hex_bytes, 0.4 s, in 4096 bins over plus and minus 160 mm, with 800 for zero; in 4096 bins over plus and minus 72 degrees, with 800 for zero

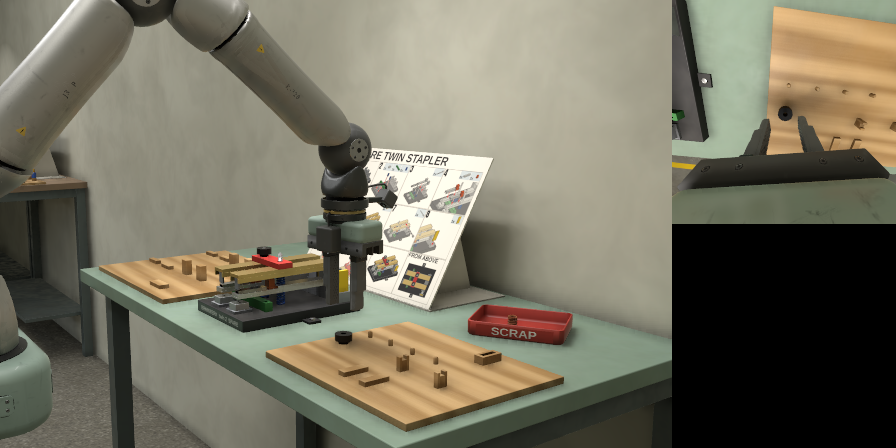R 12 296 1152, 0 100 0, 72 0 -69, 39. Base. Camera 373, 0 16 99, 100 0 0

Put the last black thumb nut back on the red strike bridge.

7FD81E8C47F88087EBA54800800800
